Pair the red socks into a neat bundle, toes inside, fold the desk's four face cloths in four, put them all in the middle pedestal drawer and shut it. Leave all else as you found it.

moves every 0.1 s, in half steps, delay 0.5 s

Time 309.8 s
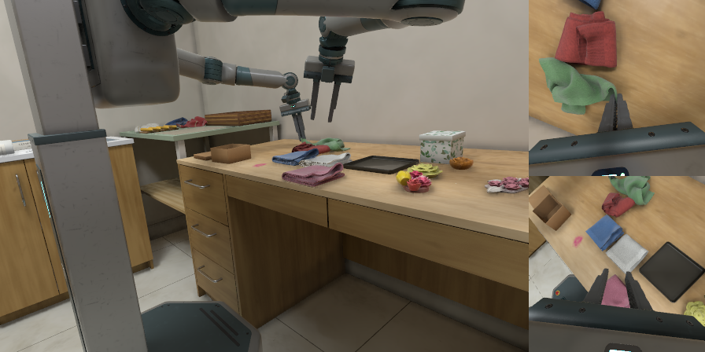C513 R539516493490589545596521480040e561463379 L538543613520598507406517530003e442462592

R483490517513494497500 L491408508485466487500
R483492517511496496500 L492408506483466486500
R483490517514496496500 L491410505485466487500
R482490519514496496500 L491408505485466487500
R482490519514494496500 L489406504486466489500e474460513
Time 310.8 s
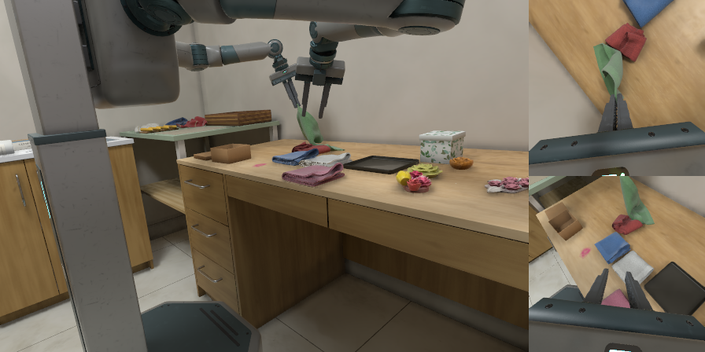C513 R534513500491580560598518491040e560466378 L535505617534594501408533482003e428446601

R478486526519492495500 L459400477489462488500e454456512
R480488525517492495500 L459408474488462490500
R479490522517494495500 L460426473489462491500
R481490520517494495500 L463442472489462491500
R482490519514496496500 L466458469490462490500
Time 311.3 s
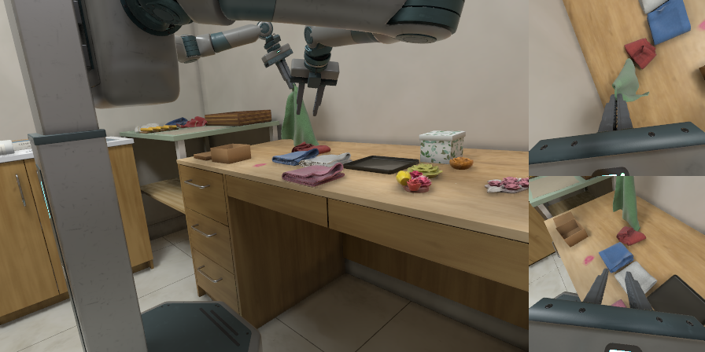C513 R530511506490572569599516498040e559469378 L530483615541591504419538455003e418437605

R483490517513496497500 L467470468489462488500
R485490519513496497500 L468478463489462488500
R486492517511496496500 L469482459488460490500
R486492514511496496500 L471482453488460490500
R487492513511496496500 L472484449486460489500
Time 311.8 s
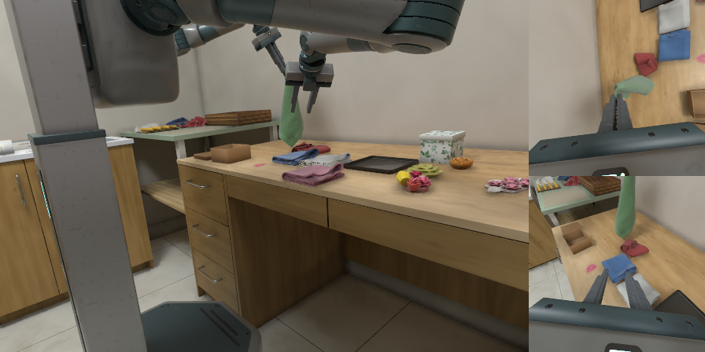C513 R526509511489564576599513504040e559473378 L522468609546588509438539432003e409430607

R487492513510496498500 L473484444487460487500e487488500
R489492514510496498500e501506506 L474486443487460487500
R489492514510496498500 L476486441488460490500
R488492511510496498500 L477488440488462490500
R488494511510496498500 L478490438488462490500
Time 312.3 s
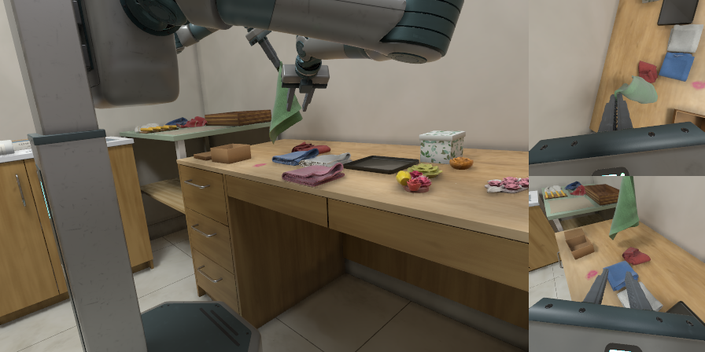C513 R523507514488558581599510508040e558476380 L516464601549585516464537414003e403429608

R488494511510496498500 L480490439490464490500
R488492511 L481490441490466490500
R488492511507498498500 L483490445489468491500
R488494511507498498500 L485492449491470492500
R490494512510496498500 L485494455491472492500
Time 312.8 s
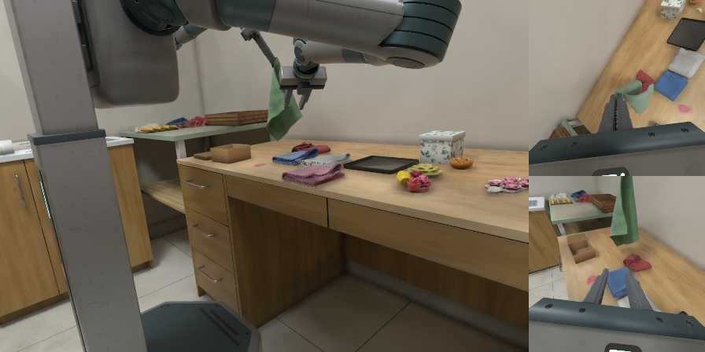C513 R521506517486552584599507512040e558478380 L511462589551583523493531405003e402426608

R491494511510496498500 L486496457492474494500
R490492510510496498500 L488496461494478495500
R490492510508498496500 L490498468494482495500
R488494511507498498500 L492498472495484496500
R488494511507498498500 L491498477495484496500
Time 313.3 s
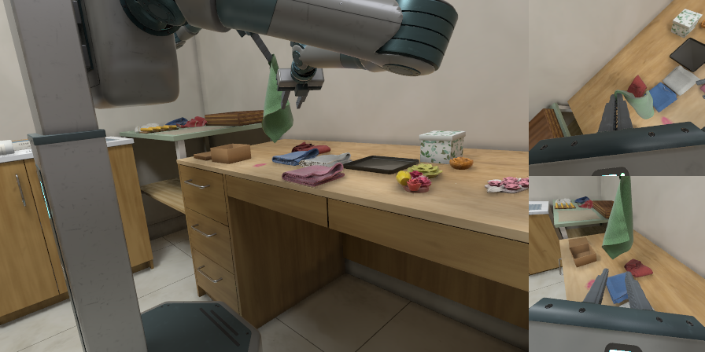C513 R519505520485548587599505514040e557481382 L508461577550581530517524404003e407424606

R490494510507496498500 L492498478495486496500
R491494508507496498500 L492498478495488496500
R491494508507498498500 L492498481498490496500
R490494510507498498500 L494498485498490496500e512492495
R491494508507498498500 L496498486
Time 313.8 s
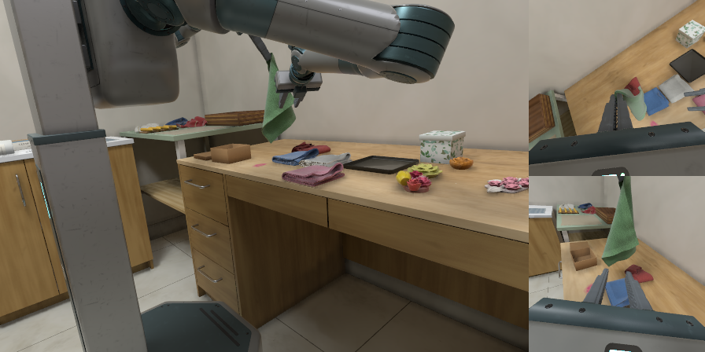C513 R518504522484543589599502516040e556483383 L506460571549581533531519407003e412422605

R492496506 L498498490498496499500
hold
hold
hold
R498498499
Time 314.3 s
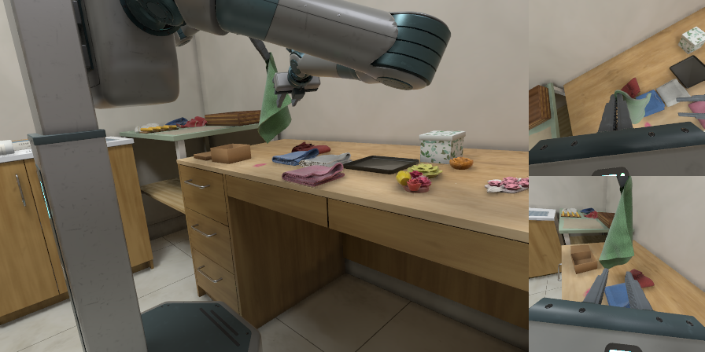C513 R516503524483539591598500519040e556485384 L505460567548580535539517409003e415420603

hold
hold
R500498497
L498498499
hold
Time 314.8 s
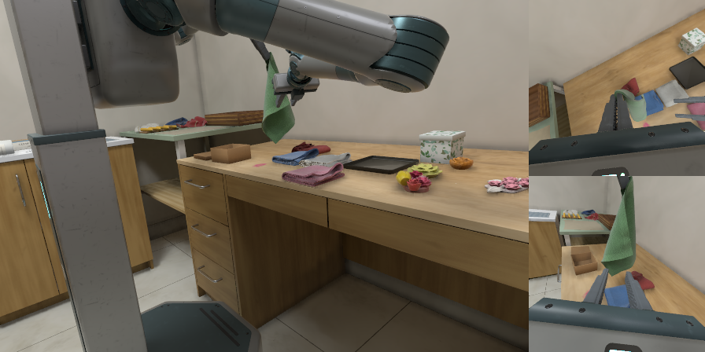C513 R516503525483538591598500519040e555486384 L505460567548580535539516409003e415420603

hold
hold
hold
hold
hold
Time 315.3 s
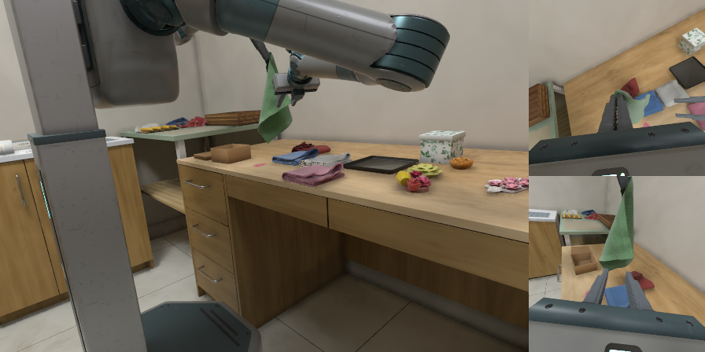C513 R516503524483538591598500519040e555486384 L505460567548580535539516409003e415420603

hold
hold
hold
hold
hold
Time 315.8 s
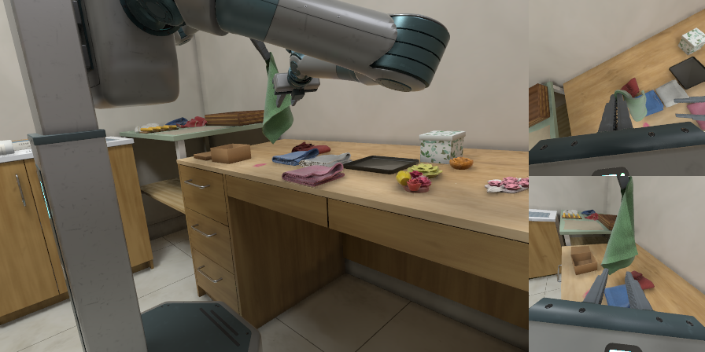C513 R516503524483538591598500519040e555486384 L505460567548580535539516409003e415420603

hold
hold
hold
hold
hold
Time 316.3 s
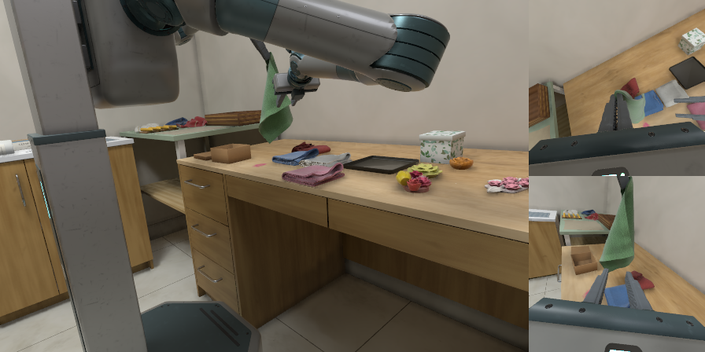C513 R516503524483538591598500519040e555486384 L505460567548580535539516409003e415420603

hold
hold
hold
hold
hold
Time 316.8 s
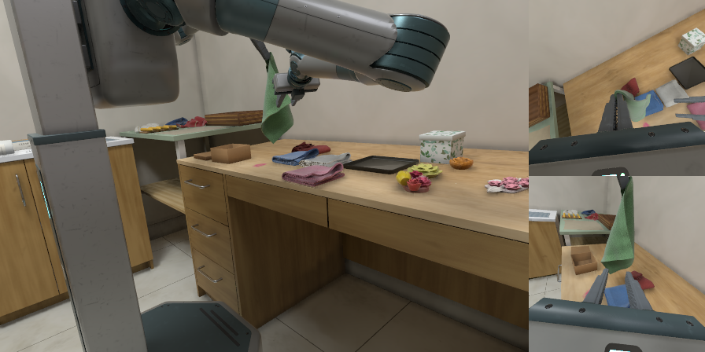C513 R516503524483538591598500519040e555486384 L505460567548580535539516409003e415420603

hold
hold
hold
hold
hold
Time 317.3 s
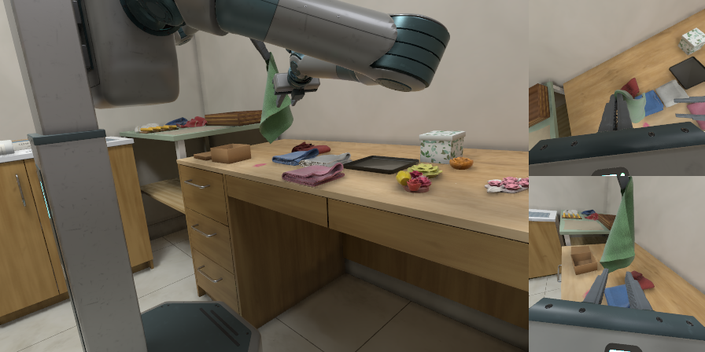C513 R516503524483538591598500519040e555486384 L505460567548580535539516409003e415420603

hold
hold
hold
hold
hold
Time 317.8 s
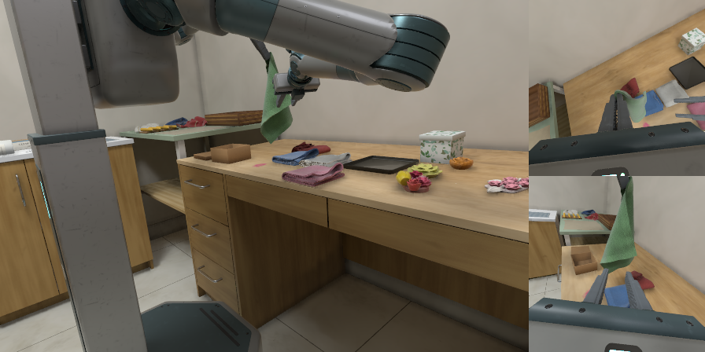C513 R516503524483538591598500519040e555486384 L505460567548580535539516409003e415420603

hold
hold
hold
hold
hold
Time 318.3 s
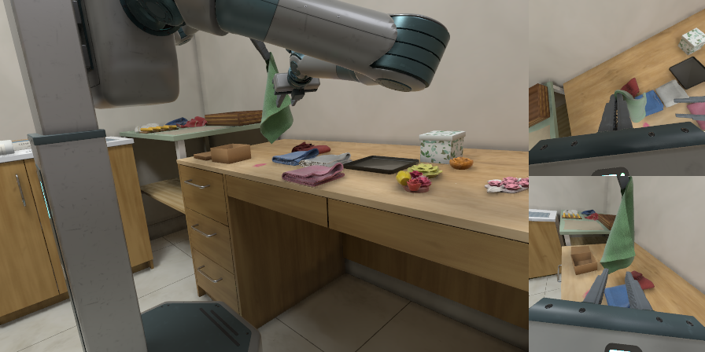C513 R516503524483538591598500519040e555486384 L505460567548580535539516409003e415420603

hold
hold
hold
hold
hold
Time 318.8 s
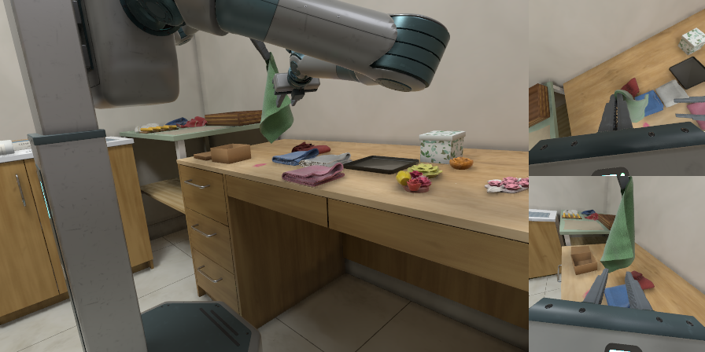C513 R516503524483538591598500519040e555486384 L505460567548580535539516409003e415420603

hold
hold
hold
hold
hold
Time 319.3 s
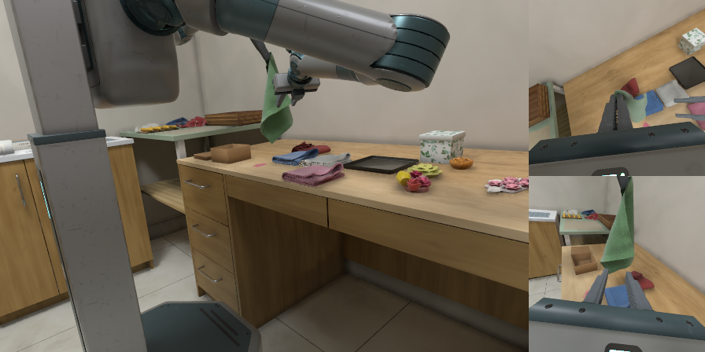C513 R516503524483538591598500519040e555486384 L505460567548580535539516409003e415420603

hold
hold
hold
hold
hold
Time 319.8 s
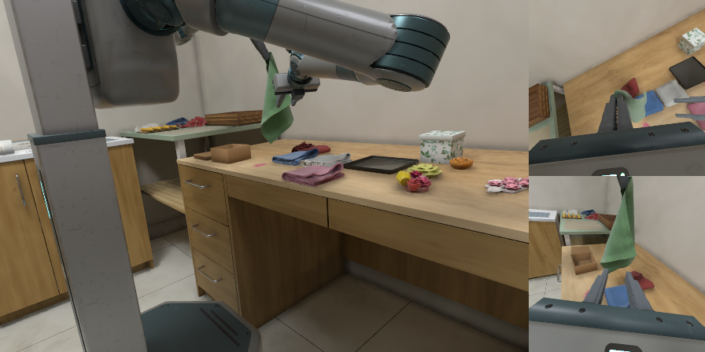C513 R516503524483538591598500519040e555486384 L505460567548580535539516409003e415420603

hold
hold
hold
hold
hold
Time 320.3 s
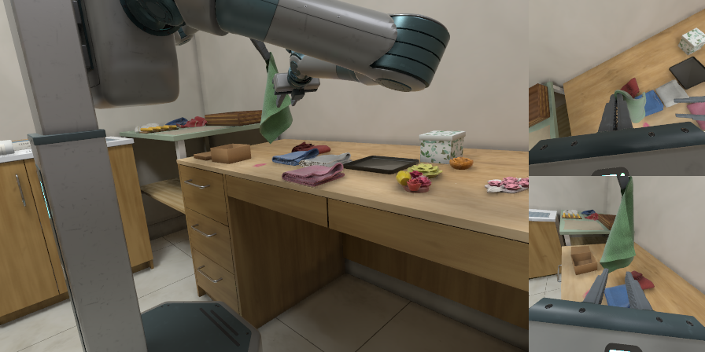C513 R516503524483538591598500519040e555486384 L505460567548580535539516409003e415420603

hold
hold
hold
hold
hold
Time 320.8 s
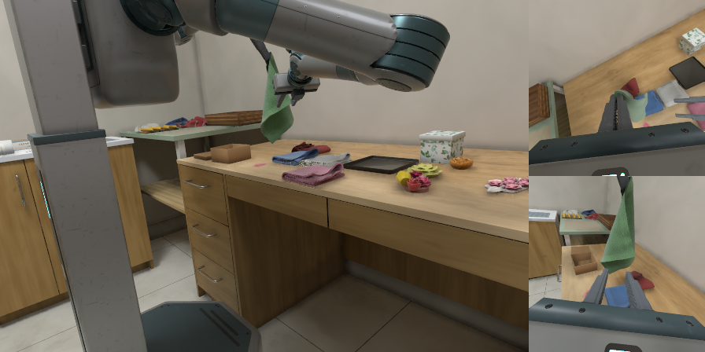C513 R516503524483538591598500519040e555486384 L505460567548580535539516409003e415420603

hold
R498498499500498500500 L498498499500502500500
R501498498499498502500 L500498497500508500500
R501496498499496502500 L500498497500512500500
R501496498500496503500 L501498498500514500500
R501496498499494504500 L500498500498516499500
